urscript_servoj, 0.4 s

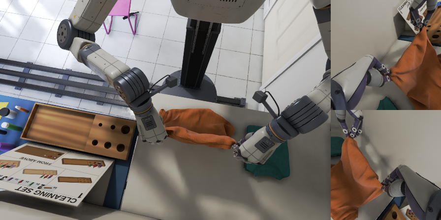R joints 35 39 -48 120 42 -72 32, 482 -87 253, -7 13 -99, 88 48 0, 0, tips 14 41 124, 22 51 126, 3 51 126, -13 47 122, -28 49 109. L joints 23 44 -30 120 50 -72 18, 485 165 255, -6 -12 -99, -87 49 -1, 0, tips 15 -39 125, 22 -52 126, 6 -52 126, -13 -47 121, -28 -49 109. Torso joints 850. Base. Camera 600 -39 893, -29 -8 -95, -19 98 -2
servoj([0.6084, 0.6864, -0.8351, 2.0867, 0.7363, -1.2587, 0.5665]) # right
rq_move(255) # right
set_thumb([0.014, 0.041, 0.124]) # right
set_index([0.022, 0.051, 0.126]) # right
set_middle([0.003, 0.051, 0.126]) # right
set_ring([-0.013, 0.047, 0.122]) # right
set_little([-0.028, 0.049, 0.109]) # right
servoj([0.4069, 0.7761, -0.5317, 2.0913, 0.8724, -1.2540, 0.3158]) # left
rq_move(255) # left
set_thumb([0.015, -0.039, 0.125]) # left
set_index([0.022, -0.052, 0.126]) # left
set_middle([0.006, -0.052, 0.126]) # left
set_ring([-0.013, -0.047, 0.121]) # left
set_little([-0.028, -0.049, 0.109]) # left
set_torso([0.850])
set_base([0.000, 0.000, 0.0000])

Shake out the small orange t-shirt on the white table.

servoj([0.6347, 0.7568, -0.7681, 2.2264, 0.9327, -1.3125, 0.5500]) # right
set_thumb([0.020, 0.078, 0.104]) # right
set_index([0.019, 0.028, 0.115]) # right
set_middle([0.005, 0.041, 0.120]) # right
set_ring([-0.013, 0.048, 0.122]) # right
set_little([-0.027, 0.049, 0.109]) # right
servoj([0.4114, 0.8711, -0.4476, 2.2153, 1.0987, -1.3079, 0.2958]) # left
set_thumb([0.020, -0.079, 0.104]) # left
set_index([0.018, -0.029, 0.115]) # left
set_middle([0.005, -0.040, 0.120]) # left
set_base([0.000, 0.000, 0.0001])
